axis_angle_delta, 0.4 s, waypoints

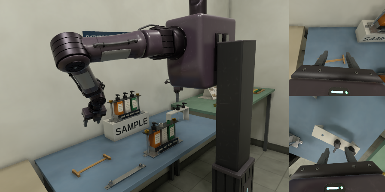R 514 -441 206, 0 0 -100, 53 -85 -1, 50. L 506 313 245, 63 -9 -77, -14 -99 0, 60. Base. Camera -396 737 589, 72 -65 -22, -68 -73 -7

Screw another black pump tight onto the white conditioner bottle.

right position: 0.2 -0.3 0.0; rotation: -0.05 0.03 1.00 2.2
left position: 0.0 0.0 0.0
base: 0.0 0.0 0.0
